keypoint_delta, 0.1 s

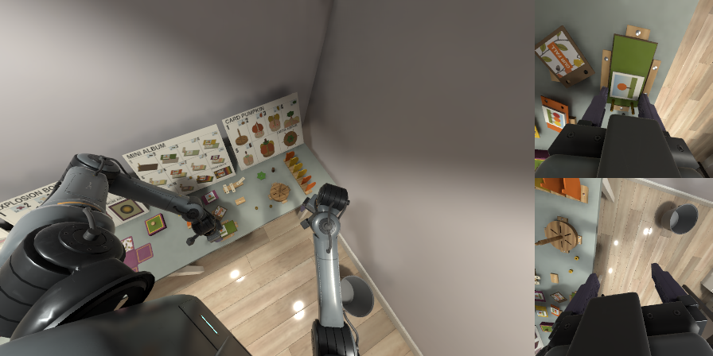R 183 697 180, 0 100 0, 79 0 -62, 94. L -242 907 150, 1 100 0, 46 0 -89, 55. Base. Camera 923, 0 90 44, 100 0 0

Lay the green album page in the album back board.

R500500500 L500500500505500490495500510 B500500500
